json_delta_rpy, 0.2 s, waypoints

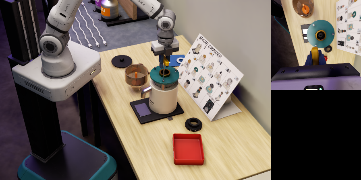R 508 211 306, 0 0 -100, 59 81 0, 16. Base. Camera 1201 -1017 1343, -43 63 -64, 82 57 0

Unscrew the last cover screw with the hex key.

{"arm": {"position": {"x": 1.1, "y": 0.7, "z": -0.1}, "rotation": {"roll": 0.5, "pitch": -0.1, "yaw": -27.8}, "grip": 0.00}}
